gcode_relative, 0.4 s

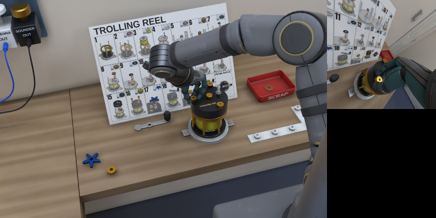R 492 137 962, 1 1 -100, 45 -89 0, 15, tips 11 24 105, 20 51 105, 5 52 106. Base. Camera -220 350 1658, 70 -13 -70, -23 -97 -6

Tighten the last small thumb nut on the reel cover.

G91 G1 X-1.1 Y0.5 Z-0.1 A0.2 B0.0 C47.4 S23.7
M100 (thumb) 1.8 -3.3 0.2
M100 (index) 0.0 3.5 -0.2
M100 (middle) 0.0 3.2 -0.1
